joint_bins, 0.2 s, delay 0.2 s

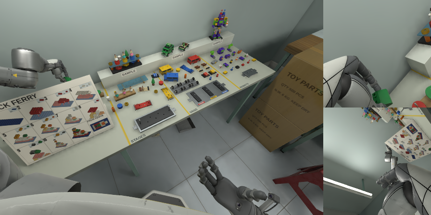R joints -43 20 -24 127 -39 62 -129, 228 -133 334, 12 28 95, 43 85 -31, 104, tips 9 -10 133, 25 112 135, 7 113 135, -11 113 131. L joints 79 93 -123 97 27 -21 101, 605 633 187, 7 2 -100, -91 -40 -7, 14, tips 15 -29 134, 18 -69 135, 7 -49 68, -11 -47 60. Torso joints 808. Base. Camera 125 16 699, 59 11 -80, 19 -98 0

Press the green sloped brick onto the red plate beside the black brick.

128 128 128 128 128 128 128 255 128 128 128 128 128 128 128 128 128 128 128 128 118 134 129 112 133 148 120 0 128 128 128 128 128 128 128 128 128 128 128 128 128 128 128 128
